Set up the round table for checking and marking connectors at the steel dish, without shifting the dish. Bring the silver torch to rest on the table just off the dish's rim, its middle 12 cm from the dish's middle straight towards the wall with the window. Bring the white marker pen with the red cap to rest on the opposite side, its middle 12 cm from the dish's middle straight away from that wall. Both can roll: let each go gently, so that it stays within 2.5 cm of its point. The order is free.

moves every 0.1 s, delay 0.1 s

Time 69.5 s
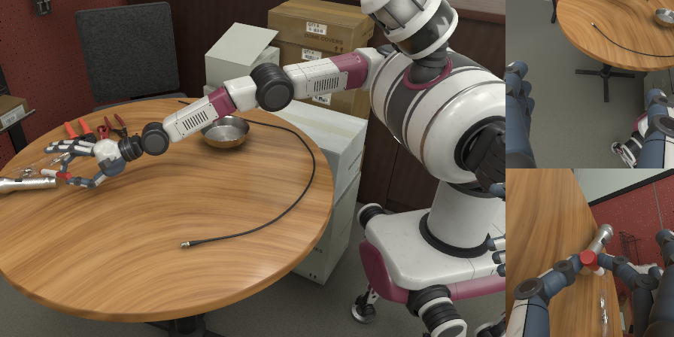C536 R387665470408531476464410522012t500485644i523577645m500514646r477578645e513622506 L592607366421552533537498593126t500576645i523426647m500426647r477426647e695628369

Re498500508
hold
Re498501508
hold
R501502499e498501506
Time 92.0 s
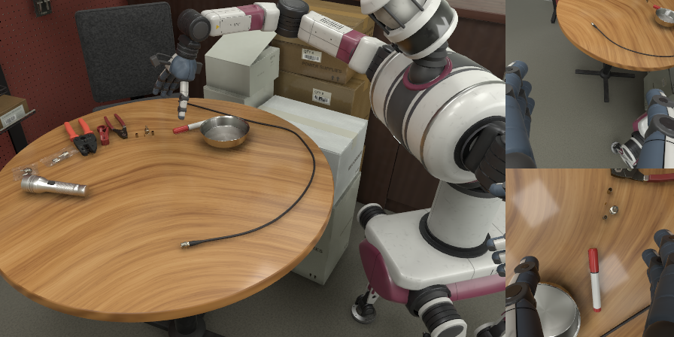C536 R443651542467594488449493586124t500428647i523575646m500570648r477575646e530603588 L592607366421552533537498593126t500576645i523426647m500426647r477426647e694628369

R500500499t500500499i500497500m500498500r500497500
R496500493500500502500t500509499i500489500m500489500r500489500
R492500484500500505500t500511500i500488500m500488500r500488500
R488500475500501508500t500510499i500489499m500489499r500489499
R484500468500501510500t500508500i500489500m500489500r500489500
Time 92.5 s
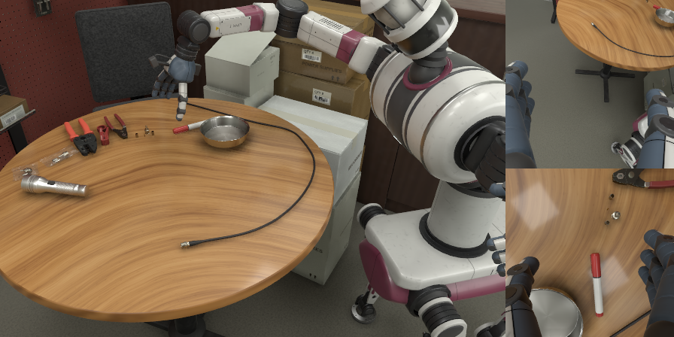C536 R441651539464593488449491586113t500433646i523564647m500564647r477564647e529603587 L592607366421552533537498593126t500576645i523426647m500426647r477426647e694628369

R482500465501500511500t500506500i500489500m500489500r500489500
R482501465501500511500t500506500i500488500m500488500r500488500
R483501465500501511500t500507499i500488500m500489500r500489500
R483500465500501511500t500508499i500488500m500488500r500488500
R482500464500500512500t500509500i500488500m500488500r500488500e487504479
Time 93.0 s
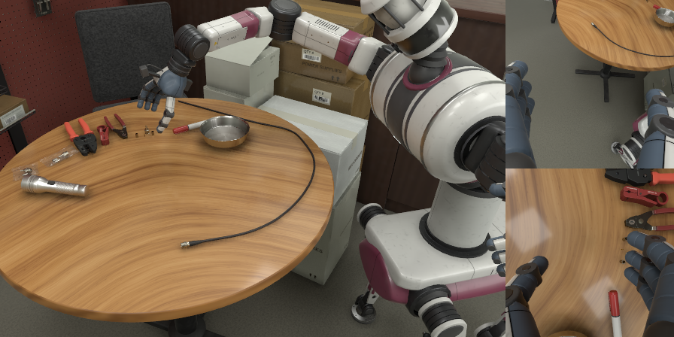C536 R431651521447584490453481586086t500443645i523547647m500547647r477547647e523601578 L592607366421552533537498593126t500576645i523426647m500426647r477426647e694628369

R482500465500500512500t500510500i500488500m500488500r500488500
R482501465500501511500t500510500i500495500m500495500r500495500
R482501465501501511500t500511500i500495500m500495500r500495500
R482501465501501512500t500510500
R482500465500500512500t500511500r500497500
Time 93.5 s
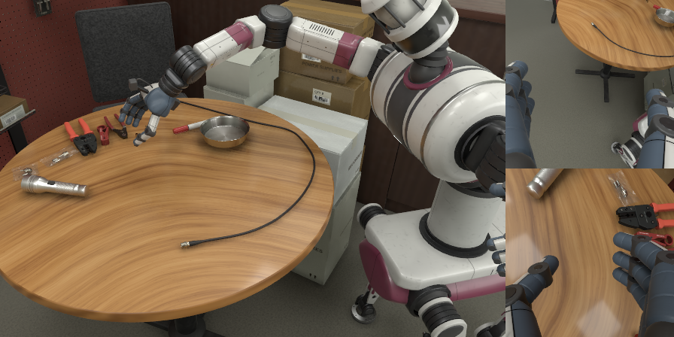C536 R420651500430571491460471587057t500458645i523533647m500533647r477533647e515603561 L592607366421552533537498593126t500576645i523426647m500426647r477426647e695628369

R482500465500500511500t500505499i500495499m500495499r500495499
R482501465500501511500t500501500i500499500m500499500r500499500
R482501465500501512500t500504500i500498500m500498500r500498500
R482502465500500511500t500513497i500495499m500495499r500495499
R479505468501500511500t500501500i500501500m500501500r500501500
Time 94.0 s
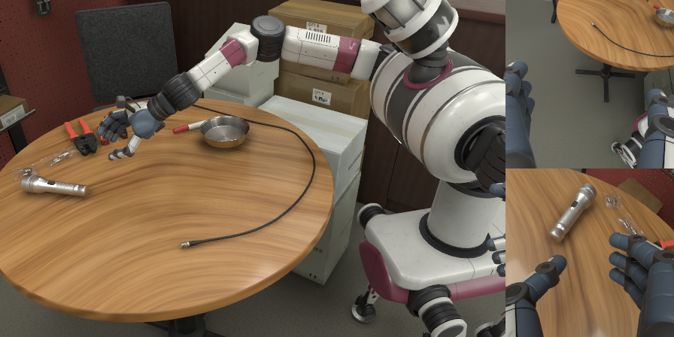C536 R412651483418557492467464587048t500464645i523530647m500530647r477530647e511606547 L592607366421552533537498593126t500576645i523426647m500426647r477426647e695628369

R477510471501501510500t500499500
R476516476500501508500t500497501
R476520483500500506500
R480520491
R485516496
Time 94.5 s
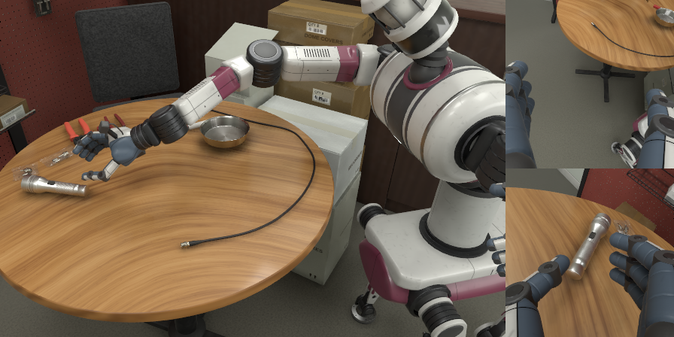C536 R398658468410543493473458587045t500468645i523530646m500530646r477531646e509619522 L592607366421552533537498593126t500576645i523426647m500426647r477426647e695628369

R492509499
R497504500
hold
R500500501
hold
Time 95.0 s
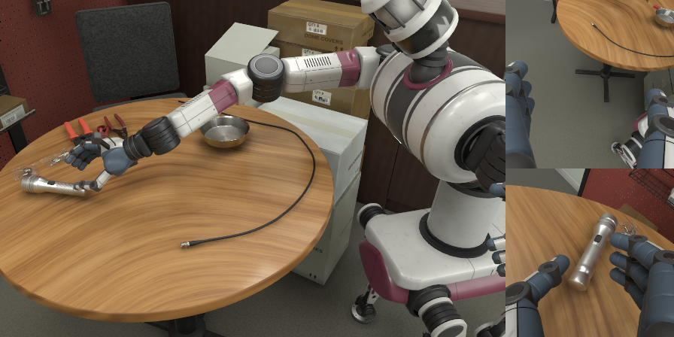C536 R395662467410543493473458587045t500468645i523531646m500530646r477531646e510621518 L592607366421552533537498593126t500576645i523426647m500426647r477426647e695628369

R500500501
R497506500500500501500
R494513500
R494519500
R497520499
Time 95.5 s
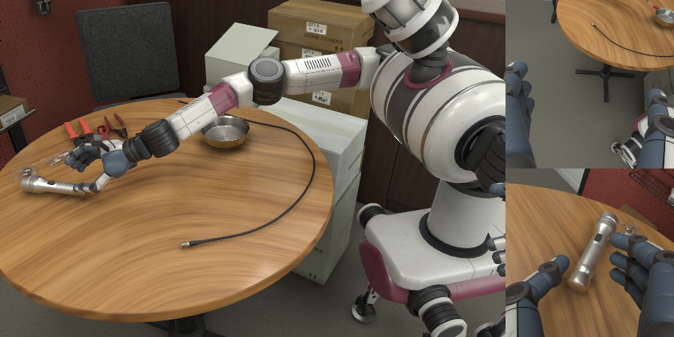C536 R394664467410542493474458587045t500468645i523531646m500530646r477531646e510624516 L592607366421552533537498593126t500576645i523426647m500426647r477426647e695628369

R499518500
R500513500
R500507500
hold
R500500500
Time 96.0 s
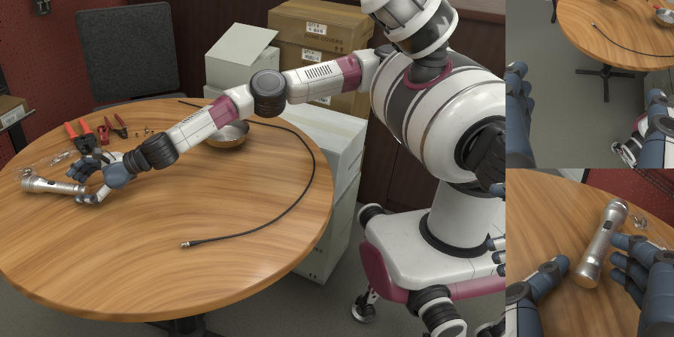C536 R393672467409542493474458587045t500468645i523531646m500530646r477531646e512630512 L592607366421552533537498593126t500576645i523426647m500426647r477426647e694628369

Rt500502500i500498500m500498500r500498500
Rt500511500i500489500m500489500r500489500
R500500500t500512500i500488500m500488500r500488500
Rt500512500i500488500m500488500r500488500
Rt500503500i500499500m500499500r500499500
Rt500507498i500497499m500497499r500497499
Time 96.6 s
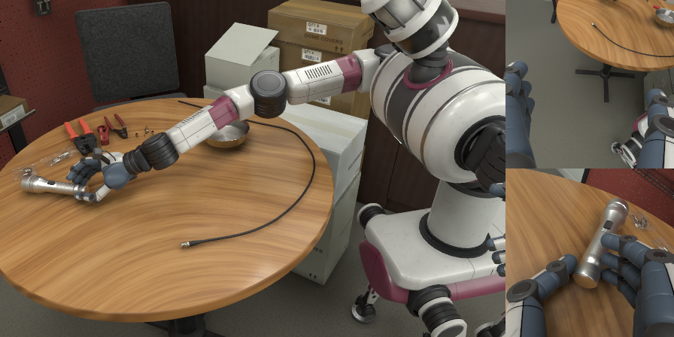C536 R393672467409542493474458587023t500479645i523518647m500519647r477519647e512630512 L592607366421552533537498593126t500576645i523426647m500426647r477426647e694628369

Rm500496499
Rt500509497i500495499m500493498r500494499
Ri500496499m500492498
Rt500508497i500496499r500494498
Rt500509497i500497499m500492498r500493498
Rt500510497m500491498r500492498
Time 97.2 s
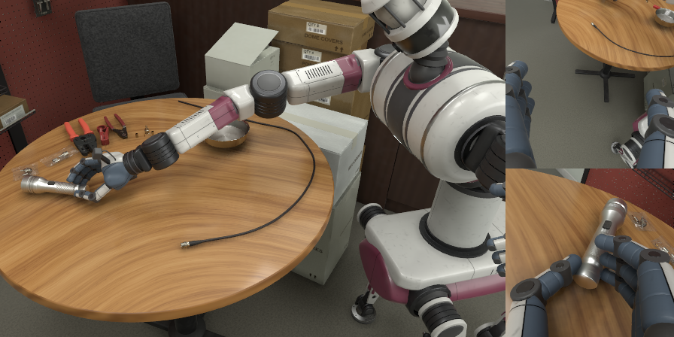C536 R393672467409542493474458587019t500482644i523514645m500519647r477518647e512630512 L592607366421552533537498593126t500576645i523426647m500426647r477426647e694628369

R504501501500500498500i500498499m500491497
R510500503500500494500t500511496i500497499m500490497r500491497
R514499504500500491500t500511496m500489496r500489496
R517499504501500490500
R520500504501499490500t500512496i500498500m500487496r500488496e495488525
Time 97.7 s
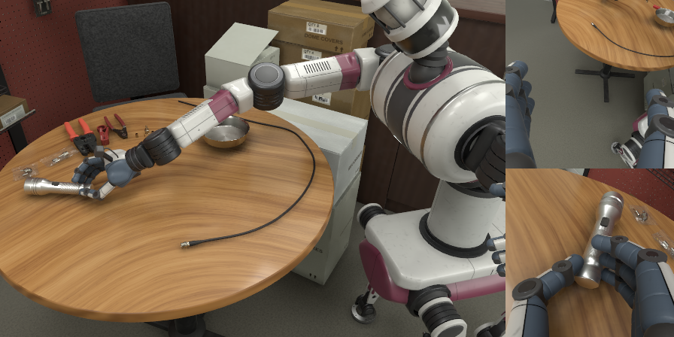C536 R397672468412548493471460587016t500484644i523511644m500518647r477518647e510626517 L592607366421552533537498593126t500576645i523426647m500426647r477426647e695628369

R522500506501499489500t500512495i500497500r500488496
R524500507501499489500t500513495m500487496r500487496
R527501506501500489500t500512496
R528501507501500490500t500510496i500501500r500489496
R528502508501499490500t500507497m500491497r500491496
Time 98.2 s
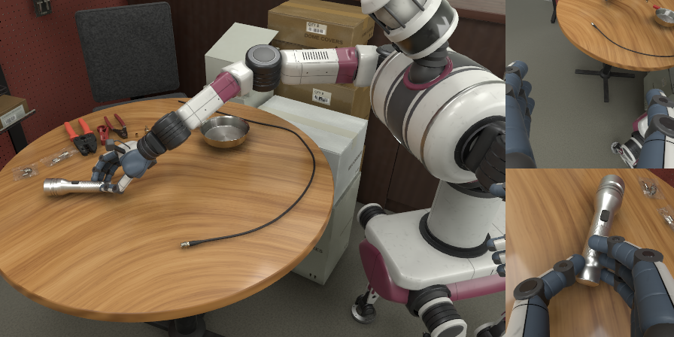C536 R409671471423563494463463586014t500486643i523508644m500518647r477517647e509618530 L592607366421552533537498593126t500576645i523426647m500426647r477426647e694628369

R528503508501499490500t500505498i500503501m500492498r500493497
R528503507501500490500t500504499r500492497
R528503507501500490500t500504499i500502501m500491498
R528503507501500491500t500504499
R528504508501500491500t500504499m500492498r500493498
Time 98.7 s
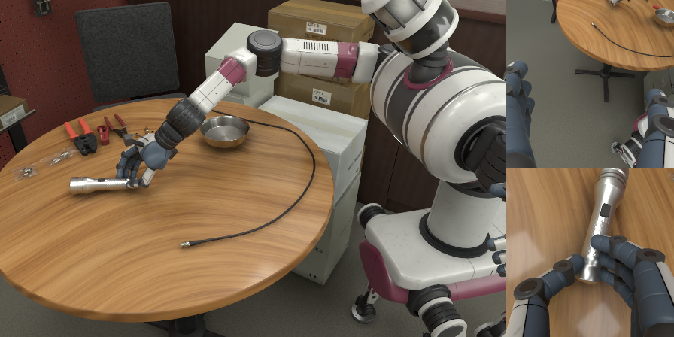C536 R426671475435575494456469584015t500485644i523511645m500518647r477517647e509611543 L592607366421552533537498593126t500576645i523426647m500426647r477426647e694628369

R528504507501500491500t500503499i500501500m500494498r500494498
R528504507500500492500i500502500e503498517
R527505507500500493500t500502499r500495498e503500517
R524505507501499494500t500503499m500493498
R521505505501499495500t500504498i500499500m500492497r500494498
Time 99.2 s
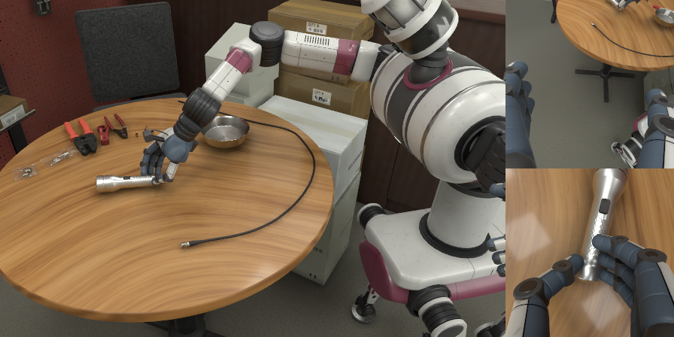C536 R440671478443582495453473584016t500484644i523512645m500518647r477516647e511609550 L592607366421552533537498593126t500576645i523426647m500426647r477426647e694628369

R513505504t500507498m500491498r500493498
Rt500506498
Rr500494498
hold
R499501500500500500500m500492498
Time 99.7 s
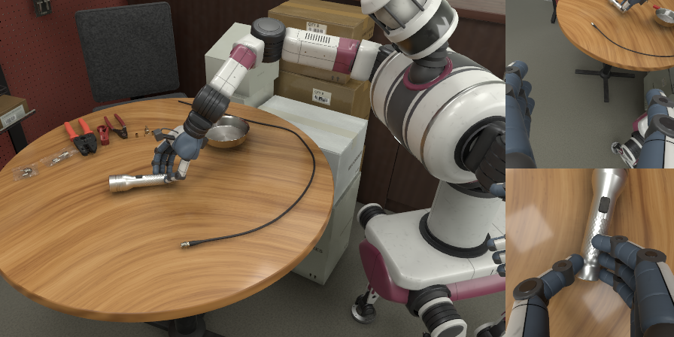C536 R446671480446584495451474583016t500484644i523511645m500518647r477516647e511608553 L592607366421552533537498593126t500576645i523426647m500426647r477426647e694628369

hold
R499501500m500491497
hold
R500500500500500500500
hold
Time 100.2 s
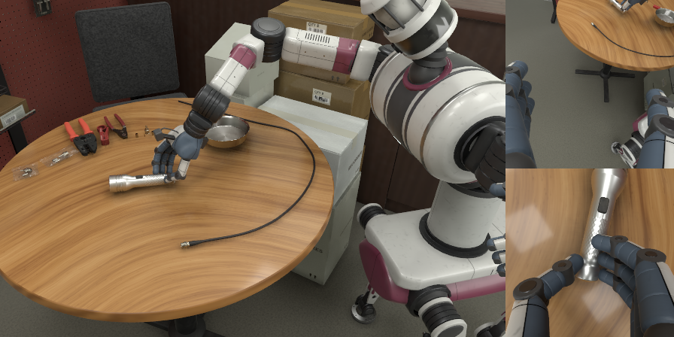C536 R446671480446584495451474583015t500484644i523511645m500517646r477516646e511608553 L592607366421552533537498593126t500576645i523426647m500426647r477426647e694628369

hold
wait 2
Rt500504499m500496499r500497499
Rt500501500m500499500r500499500
Rt500499500i500501500m500502500r500501500
Rt500497500i500503500m500503500r500503500
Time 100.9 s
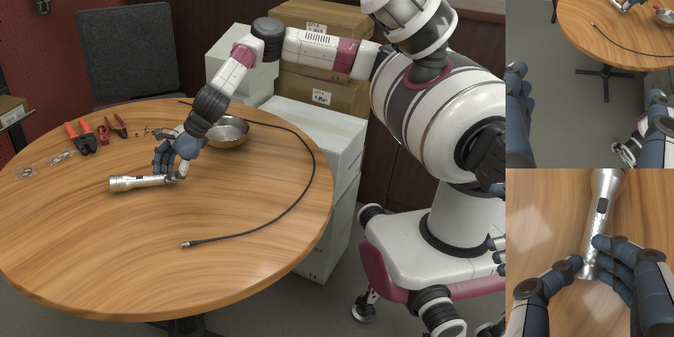C536 R446670480446584495451474583015t500483645i523511645m500516646r477516647e511608553 L592607366421552533537498593126t500576645i523426647m500426647r477426647e694628369

Rt500496500i500505500m500504500r500504500
Rt500492500i500509501m500507500r500507500
Rt500489500i500514501m500510500r500511500
Ri500512501
Rt500494500
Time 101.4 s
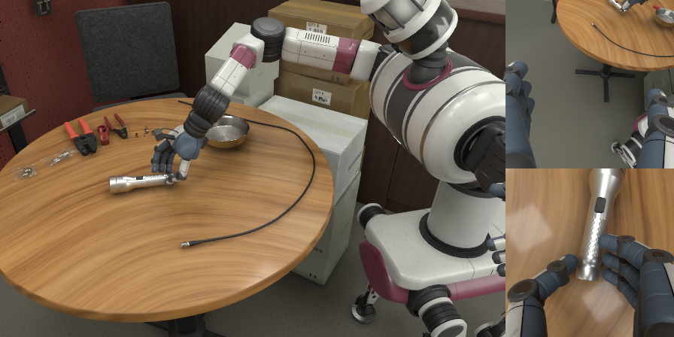C536 R446671480446584495451474583030t500476645i523520646m500523646r477523647e511608553 L592607366421552533537498593126t500576645i523426647m500426647r477426647e694628369

hold
Ri500502500m500501500
Rt500499500
R500498500500500499500t500494500i500506500m500506500r500505500
R499491500500501499500
R497485500500503498500
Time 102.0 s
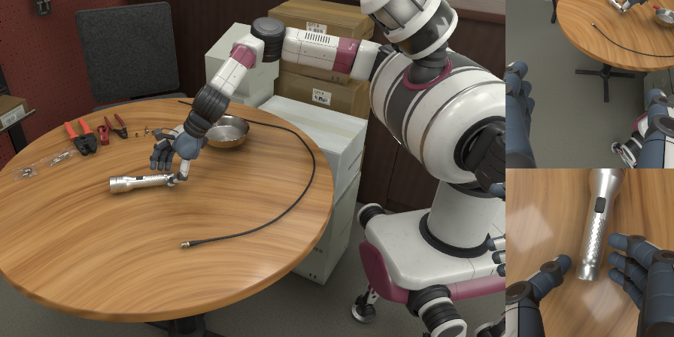C536 R446670480447585495451474583046t500468645i523531646m500531646r477531647e511607553 L592607366421552533537498593126t500576645i523426647m500426647r477426647e694628369

R495483498501505497500
R492485496503507496500
R490489494503510494500
R489492494503511493500
R489493494504511494500
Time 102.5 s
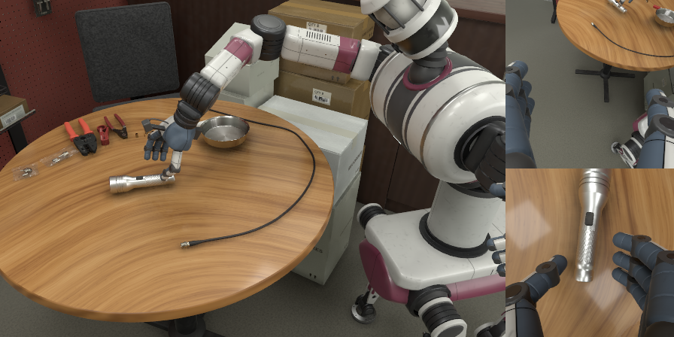C536 R443663479452588503458475587051t500465645i523534646m500534646r477534647e511604545 L592607366421552533537498593126t500576645i523426647m500426647r477426647e694628369

R489493494504511494500
R488493494504511494500
R489494495504510495500
R492496495503508496500
R495497497502505497500
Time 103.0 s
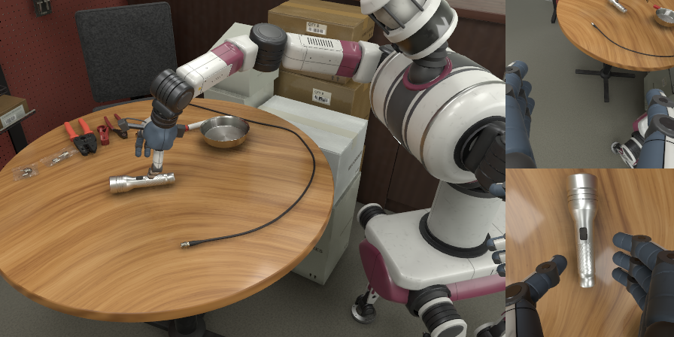C536 R437659476465592517473473592052t500465645i523534646m500534646r477534647e510604525 L592607366421552533537498593126t500576645i523426647m500426647r477426647e694628369

hold
R499499500500501500500
R500500500
hold
R499505500500499500500t500502500m500499500r500499500
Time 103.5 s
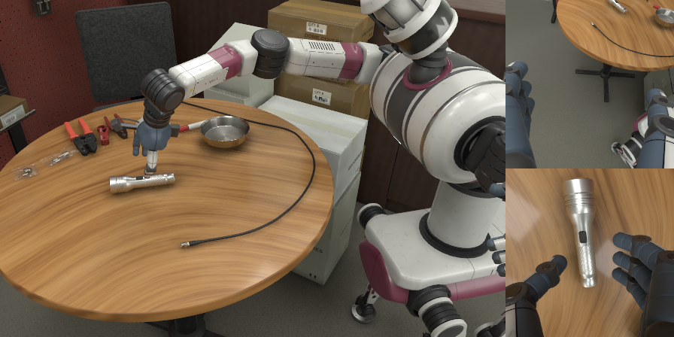C536 R436658475469593520477472593052t500465645i523534646m500534646r477534647e511605519 L592607366421552533537498593126t500576645i523426647m500426647r477426647e694628369

R496514501500498500500t500509499i500496500m500496500r500496500
R494523502500498500500t500503500i500499500m500499500r500499500
R494528503500498501500t500510498i500494500m500494499r500494499
R494526503t500498500i500499500m500499500r500499500
R496521503
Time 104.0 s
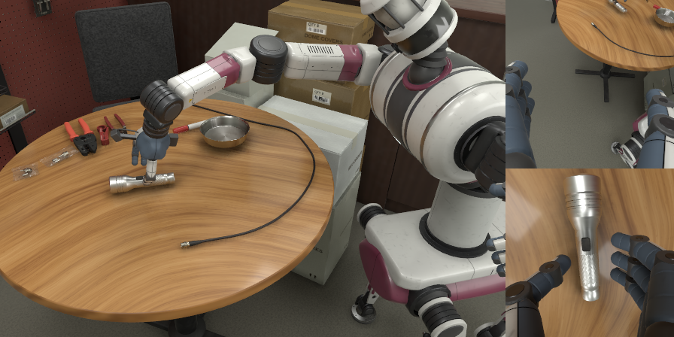C536 R434667476468593519475472593043t500470644i523531646m500531646r477531646e510609519 L592607366421552533537498593126t500576645i523426647m500426647r477426647e694628369

R497513501
hold
Rr500501500
Rt500502500i500497500m500497500r500497500
Rt500511500i500489500m500489500r500488500
Rm500488500
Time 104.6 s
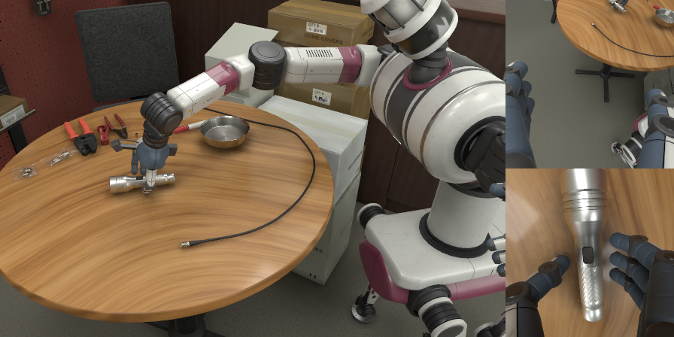C536 R432673477467593519474472592044t500468644i523530646m500530646r477530646e510613519 L592607366421552533537498593126t500576645i523426647m500426647r477426647e694628369

R500500500t500511500i500489500m500488500r500489500
Rt500504500i500496500m500495500r500495500
Rt500501500i500501500m500499500r500499500
Rt500510496i500496498m500496498r500495498
Rt500521491i500490497m500490496r500489496
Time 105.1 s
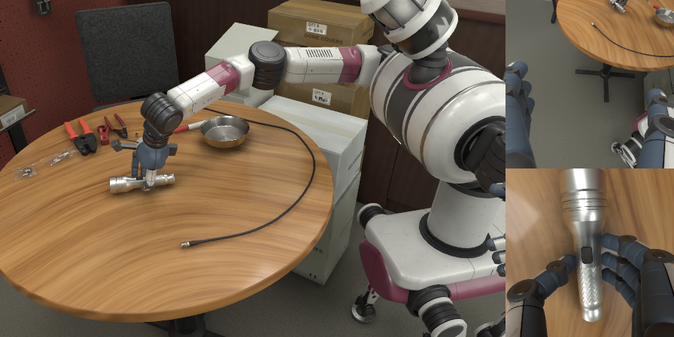C536 R432673477467593519474472592026t500476645i523521646m500520647r477520647e510613519 L592607366421552533537498593126t500576645i523426647m500426647r477426647e694628369

Rt500529486i500485495m500485494r500485494
R500499500
R500498500m500485494r500484494
R500493500t500527488
R500488500
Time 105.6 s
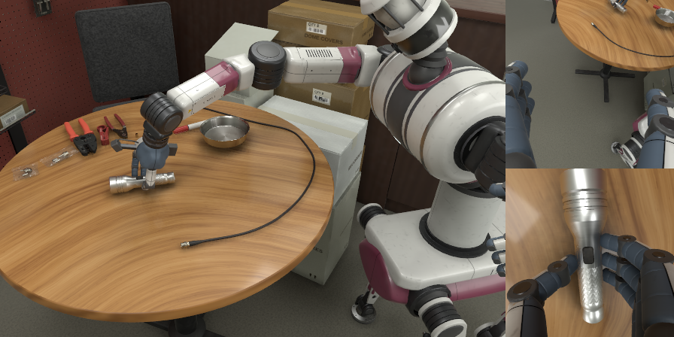C536 R432673477467593519474472592022t500479644i523519646m500519646r477519646e510613519 L592607366421552533537498593126t500576645i523426647m500426647r477426647e694628369

R500480500
R501474500
R500471500
R500471500
R500478500
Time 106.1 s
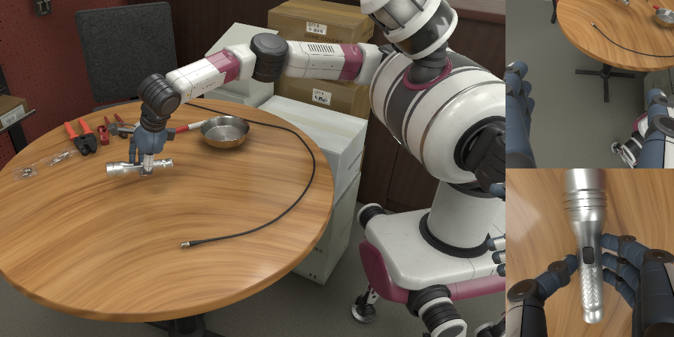C536 R432661477467593519474472592022t500479644i523519646m500519646r477519646e511607518 L592607366421552533537498593126t500576645i523426647m500426647r477426647e694628369

R500485500
R500492500
hold
hold
hold
R505499502500503500500
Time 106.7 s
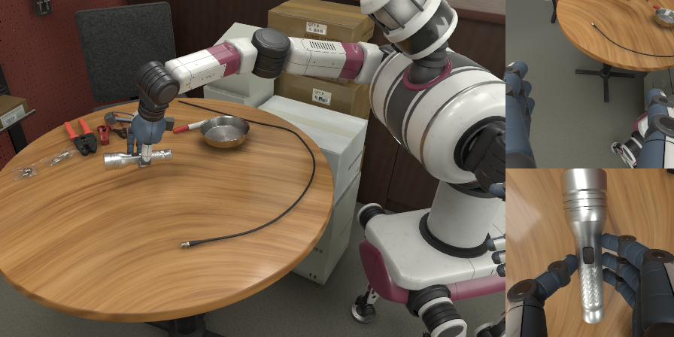C536 R432655477467593519474472592022t500479644i523519646m500519646r477519646e511604517 L592607366421552533537498593126t500576645i523426647m500426647r477426647e694628369

R511499505499508501500
R517499510498513502500
R522499512497516503500
R524499513496517503500
R525499514496518502500
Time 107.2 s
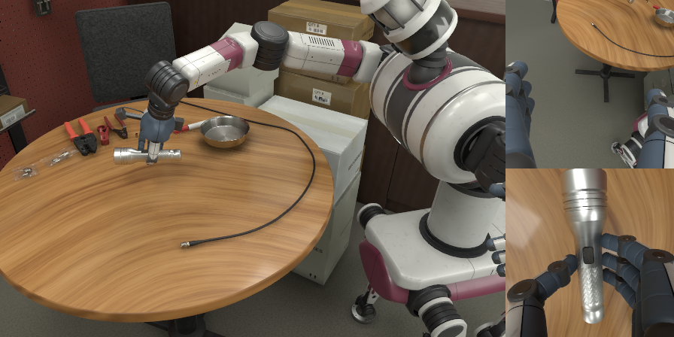C536 R439655480468592522491474596022t500479644i523519646m500519646r477519646e511601526 L592607366421552533537498593126t500576645i523426647m500426647r477426647e694628369

R525499514497519502500
R525499514497519502500
R525499514497519502500
R525499514497519502500
R525499513496519503500
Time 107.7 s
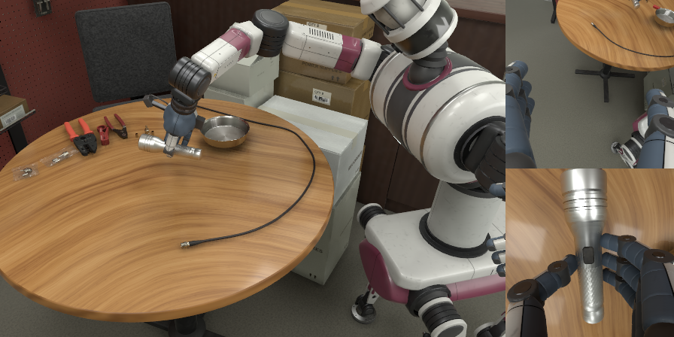C536 R452655488472592526525481595022t500479644i523519646m500519646r477519646e511598539 L592607366421552533537498593126t500576645i523426647m500426647r477426647e694628369

R525498514496519503500e503499521
R525498514497519502500e503501519
R525499514497519502500
R525499514497519502500
R525499514497518502500
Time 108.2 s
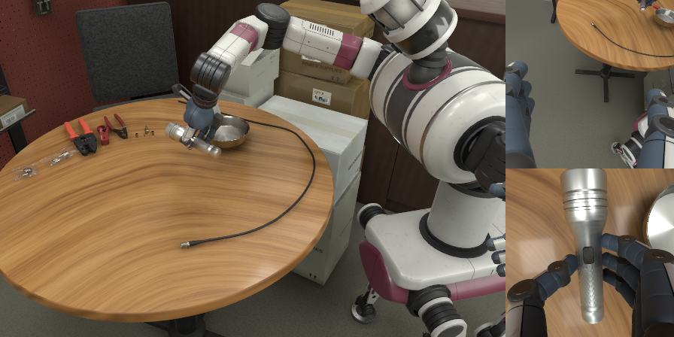C536 R466654495476593529557489581022t500479644i523519646m500519646r477519646e513597550 L592607366421552533537498593126t500576645i523426647m500426647r477426647e694628369

R525499514497518502500
R525499514497519502500
R525498514497519502500
R525499514497519502500
R524499514497519503500
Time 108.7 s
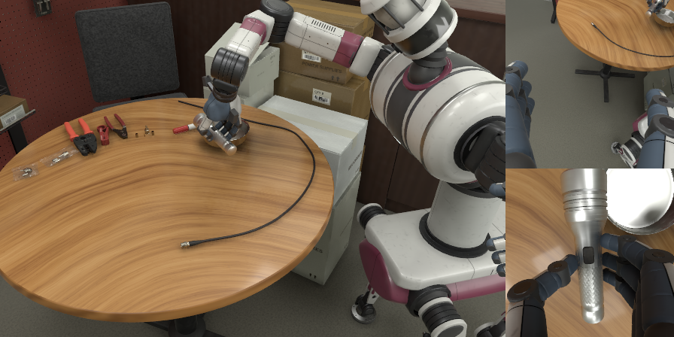C536 R479654503482594530581497558022t500479644i523519646m500519646r477519646e516596560 L592607366421552533537498593126t500576645i523426647m500426647r477426647e694628369

R524499513497519503500
R525498513497518502500
R525498514497518502500
R524499515497519502500
R525499514497519502500
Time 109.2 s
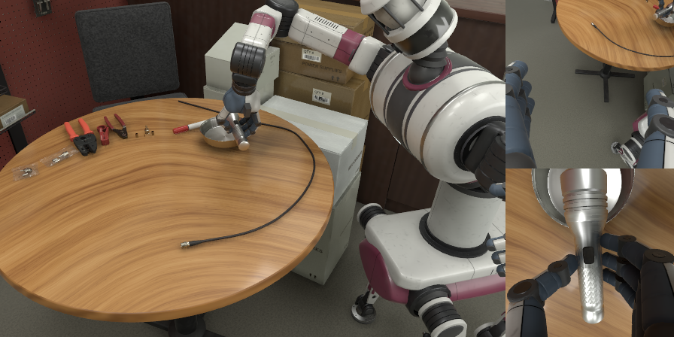C536 R494653511488595530597505524022t500479644i523520646m500519646r477519646e521595572 L592607366421552533537498593126t500576645i523426647m500426647r477426647e694628369

R525499514497519502500
R524500514497518502500
R520510512497515502500e507510515
R516522508498512502500e504513513
R509532505e500514506
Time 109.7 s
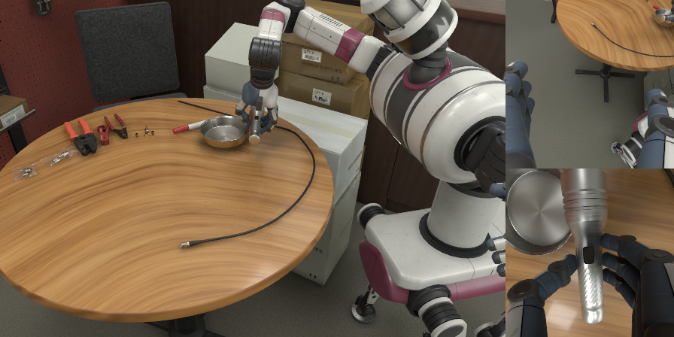C536 R505655518492596527599510494022t500479644i523520646m500519646r477519646e525597580 L592607366421552533537498593126t500576645i523426647m500426647r477426647e694628369

R503534502500502500500e497515502
R500529500t500526489i500485495m500484494
R500521499
R500513499
R500509500
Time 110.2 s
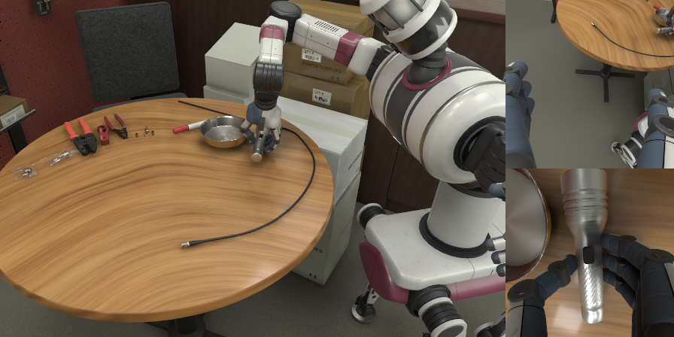C536 R507671519493596527599511488022t500479644i523519646m500519646r477519646e524604581 L592607366421552533537498593126t500576645i523426647m500426647r477426647e694628369

hold
R500501500
hold
hold
R500500500
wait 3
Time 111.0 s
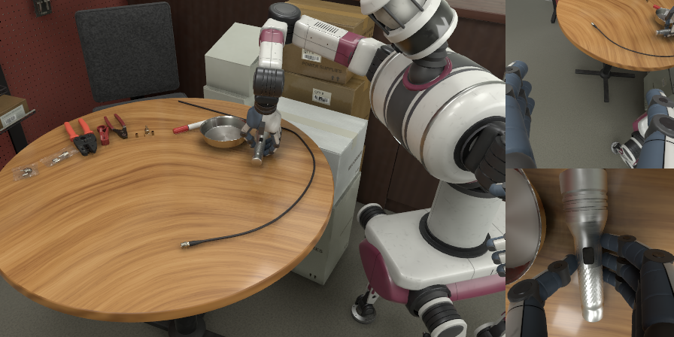C536 R508673519493596527599511488024t500478644i523520647m500520647r477519647e524605581 L592607366421552533537498593126t500576645i523426647m500426647r477426647e694628369

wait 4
Rt500525489i500486495
Rt500512496i500493498m500492498r500492498
Rt500499500i500500501m500501500r500501500
Rt500498500i500502500m500502500r500502500
Rt500498500i500503500m500503500r500503500
Rt500497500i500504500m500503500r500503500
Rt500494500i500506500m500506500r500507500
hold
hold
hold
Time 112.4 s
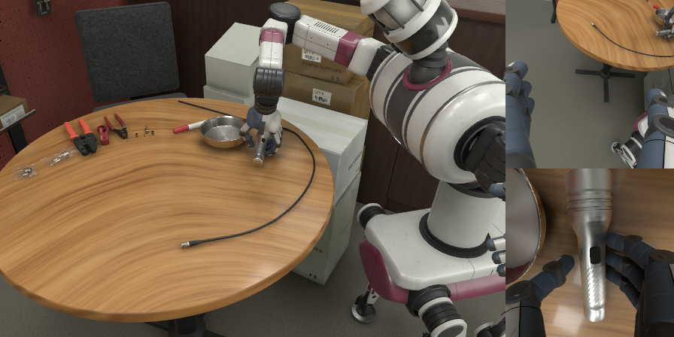C536 R507673519493596527599511488036t500472644i523526647m500526647r477526647e524605581 L592607366421552533537498593126t500576645i523426647m500426647r477426647e694628369

Rm500501500r500502500
R500495499
R500488499
R500480498t500500501
R500475497t500499501i500502500m500501500
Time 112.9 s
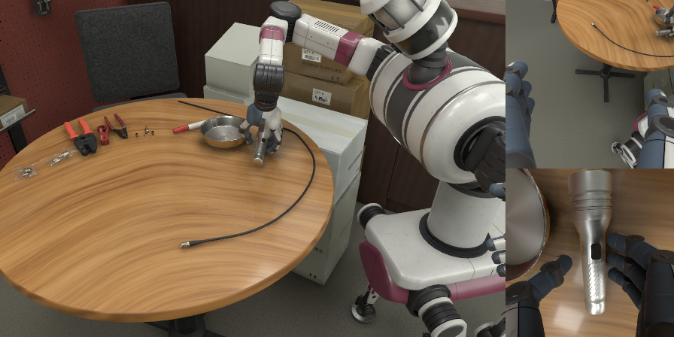C536 R507669519493596527599511488039t500471644i523528647m500528647r477529647e524604581 L592607366421552533537498593126t500576645i523426647m500426647r477426647e694628369

R502469494t500490501i500510500m500510500r500509500
R507464491t500490500i500510500
R514461487
R520461484
R522464483r500502500
